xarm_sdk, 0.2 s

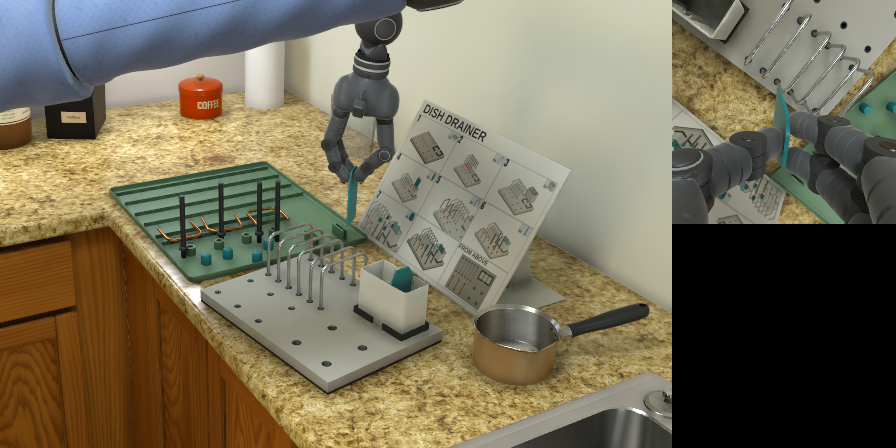R 758 -349 235, 0 11 -99, -36 93 11, 0, tips 0 -11 177, 15 11 178, -15 9 179. Base. Camera -488 -1189 839, 74 52 -43, 59 -81 4
arm.set_servo_cartesian([757.9, -348.6, 235.1, 173.8, 2.1, -158.7])
arm.set_gripper_position(0)
arm.move_thumb(0.0, -11.2, 176.9)
arm.move_index(15.2, 11.4, 178.1)
arm.move_middle(-15.2, 9.4, 178.5)
base.move(0.0, 0.0, 0.0)

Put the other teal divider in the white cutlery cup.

arm.set_servo_cartesian([739.3, -380.6, 241.4, 174.3, 1.9, -167.4])
arm.move_thumb(0.0, -3.0, 173.5)
arm.move_index(15.2, 6.4, 175.9)
arm.move_middle(-15.2, 3.0, 176.1)
